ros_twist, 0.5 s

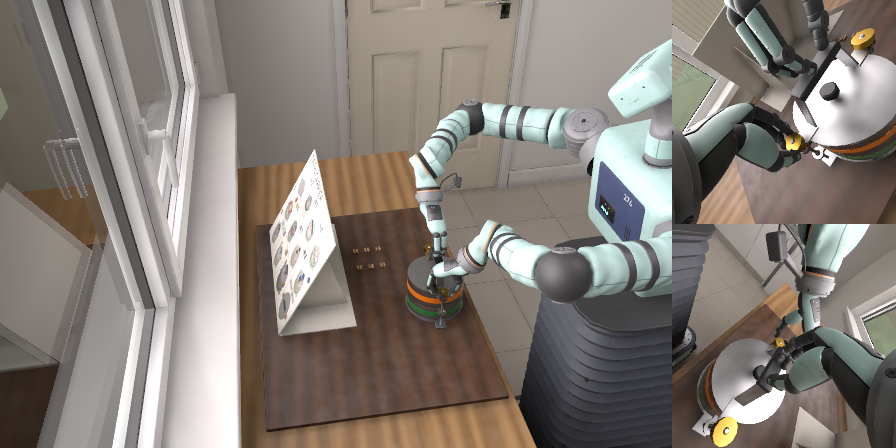R 457 -117 978, 1 0 -100, 7 100 0, 17, tips 13 25 105, 20 55 105, 5 54 105. L 464 -17 927, 0 0 -100, -95 32 0, 14, tips 13 -25 104, 21 -56 106, 5 -47 103. Base. Camera 817 1013 1954, -8 -79 -61, -99 14 -4

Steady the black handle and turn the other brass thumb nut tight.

right_twist: {linear: {x: 0.000, y: 0.000, z: 0.000}, angular: {x: 0.00, y: 0.00, z: 0.00}}
right_gripper: {position: 0.019}
right_thumb: {thumb_x: 0.000, thumb_y: 0.000, thumb_z: 0.000}
right_index: {index_x: 0.000, index_y: 0.000, index_z: 0.000}
right_middle: {middle_x: 0.000, middle_y: -0.004, middle_z: -0.002}
left_twist: {linear: {x: 0.002, y: -0.001, z: 0.000}, angular: {x: -0.01, y: -0.01, z: -0.28}}
left_gripper: {position: 0.000}
left_thumb: {thumb_x: 0.007, thumb_y: -0.025, thumb_z: -0.014}
left_index: {index_x: -0.003, index_y: 0.018, index_z: -0.009}
left_middle: {middle_x: -0.002, middle_y: 0.021, middle_z: -0.012}
cmd_vel: {linear: {x: 0.000, y: 0.000}, angular: {z: 0.000}}
